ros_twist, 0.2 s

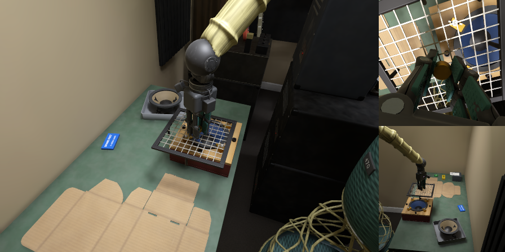R 649 12 204, 0 -1 -100, -49 -87 0, 24. Camera 487 486 644, 28 -70 -65, -92 -39 2

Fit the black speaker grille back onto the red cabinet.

twist: {linear: {x: -0.012, y: -0.268, z: 0.001}, angular: {x: -0.01, y: 0.01, z: 0.00}}
gripper: {position: 0.000}
